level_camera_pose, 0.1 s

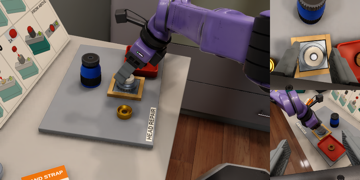R 171 260 850, -54 50 -68, -79 -2 62, 94. L 9 500 679, -44 88 19, 40 0 92, 54. Base. Camera 570, 4 64 77, 100 -6 0
R543565462446550432421498562094 L502625420456588519540500592054 B500500500

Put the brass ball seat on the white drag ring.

L502620416456588518537500593054
